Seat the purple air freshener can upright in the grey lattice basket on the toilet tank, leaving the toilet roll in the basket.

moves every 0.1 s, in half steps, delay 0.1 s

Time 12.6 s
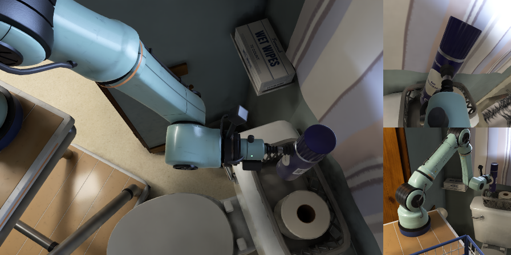C569 R532638287600499494494442419000e446552300

R499528499
R500544500
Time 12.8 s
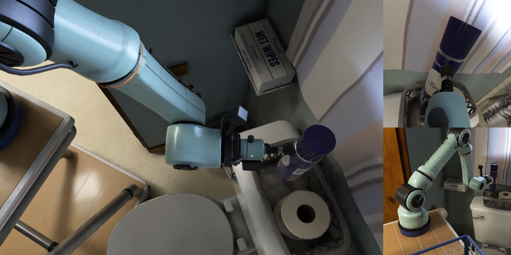C569 R532639287600499494494442419000e447553300

R501558499
R500568497e534558500
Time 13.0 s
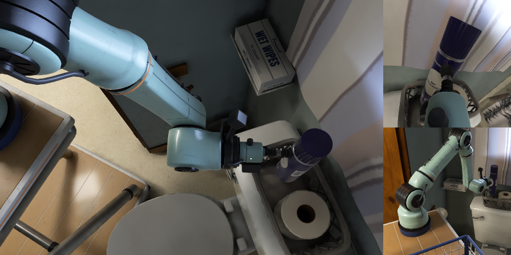C569 R533644287600499494494442419000e450557299

R499570499
R499564501
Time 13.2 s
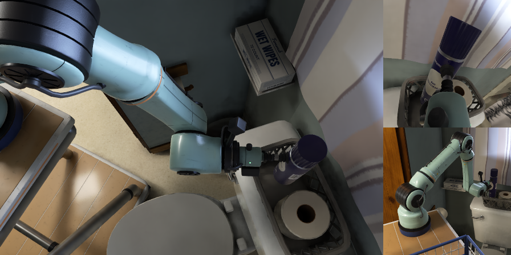C569 R533652286600499494494442419000e453564299

R497552500
R497538500
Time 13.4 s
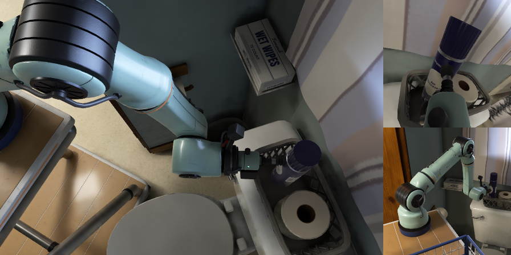C569 R533659287600499494494442419000e456570299

R499526499
R499516499
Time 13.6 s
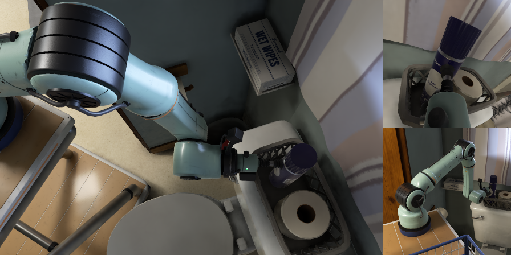C569 R533664287600499494494442419000e458574298

R499510499
hold
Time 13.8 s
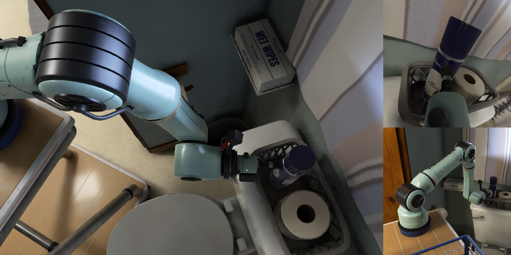C569 R533666287600499494494442419000e459576298

hold
R499500499500500500530
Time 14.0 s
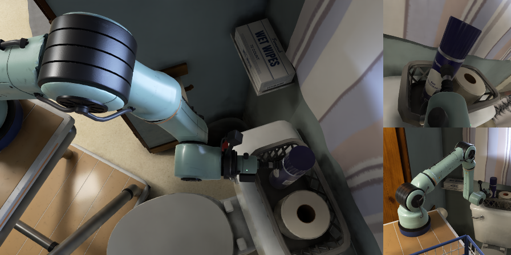C569 R533667287600499494494442419000e459577298

hold
hold
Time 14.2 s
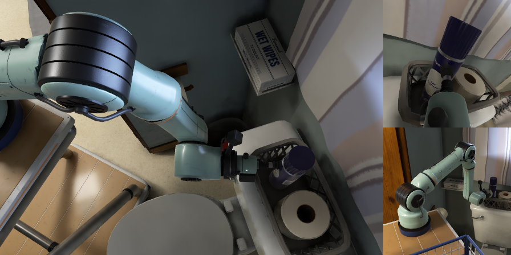C569 R533667287600499494494442419000e459577298

hold
R494496500
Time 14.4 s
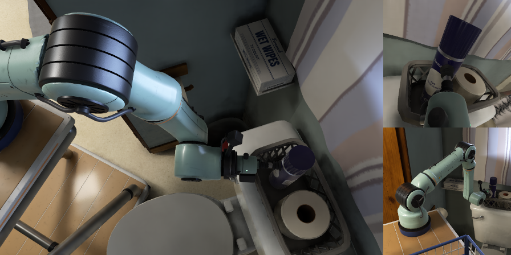C569 R533667287600499494494442419040e459577298

R480496503
R465496501500500503500
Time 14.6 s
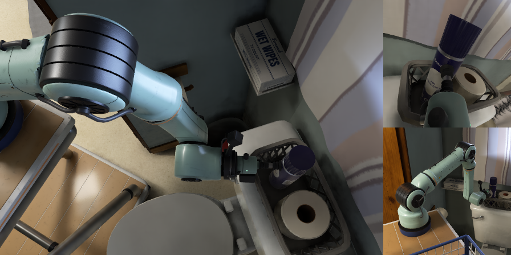C569 R533667287600499494494442419040e459577298

R453494501500500514500
R449488503501500527500
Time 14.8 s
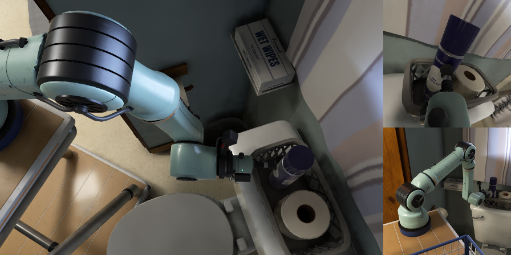C569 R529667287600500494495442419040e458576298

R445480504503502531500
R443474503503500534500
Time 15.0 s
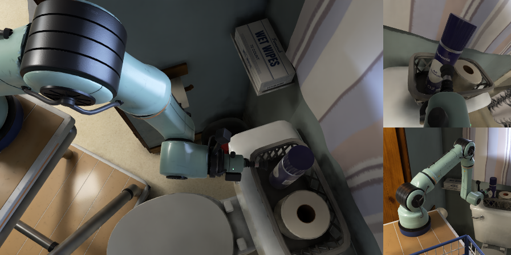C569 R524666287599510494501442418040e456569298

R445470501501500535500
R448466501501500535500
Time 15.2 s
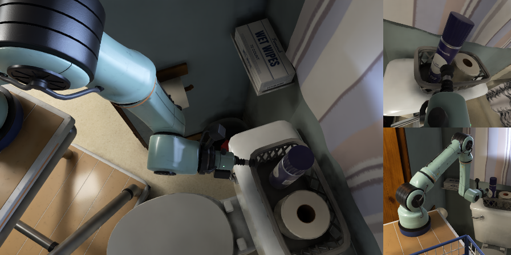C569 R518664288597523493508443418040e452561299

R451462504504500535500
R452458503504500535500
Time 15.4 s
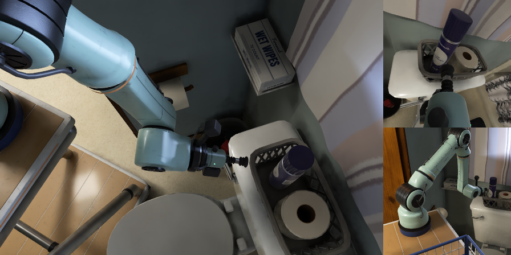C569 R512660288593535493515445418040e446551301

R458458503501500533500
R463462503501500530500
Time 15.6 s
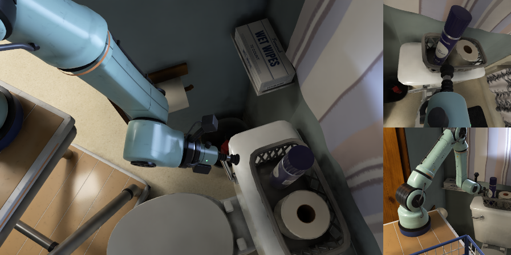C569 R507656288588548494522449417040e439542302

R470472501503500523500
R477480500501500516500
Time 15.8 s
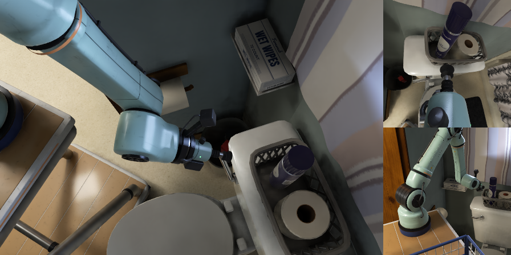C569 R503652289582557494528452417040e433536305

R489488500
hold
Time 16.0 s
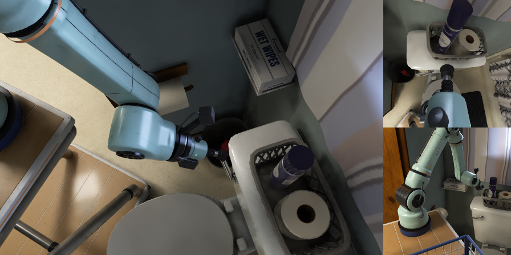C569 R501650289578562495530455416040e429532305

hold
hold
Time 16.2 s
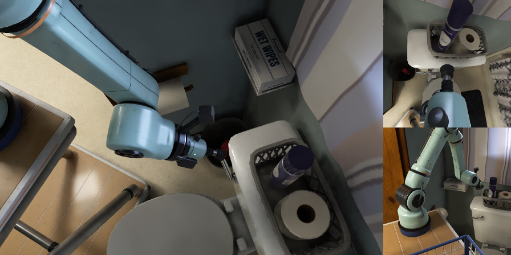C569 R500650289578563495531455416040e429532306

hold
R499498499
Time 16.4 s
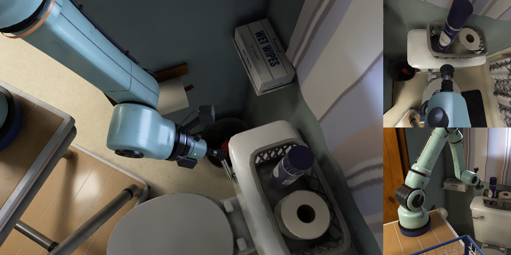C569 R500650289578563495531455416040e429532306

hold
hold
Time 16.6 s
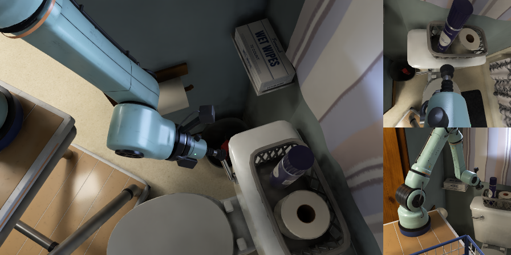C569 R500650289578563495531455416040e429532306

hold
hold
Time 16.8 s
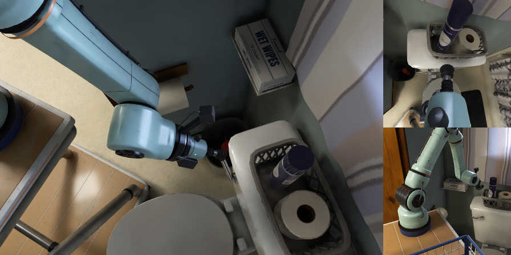C569 R501650289578563495531455416040e429532306

done
